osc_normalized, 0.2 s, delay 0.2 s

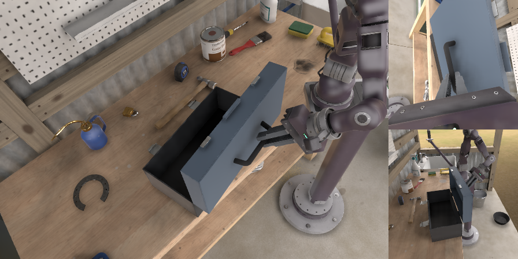R 355 243 224, 70 -24 -67, 57 -38 73, 14. Camera 428 665 871, 15 -57 -81, -99 -6 -14

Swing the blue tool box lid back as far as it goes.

[-0.019, 0.013, -0.031, -0.035, -0.057, -0.007, 0.50]
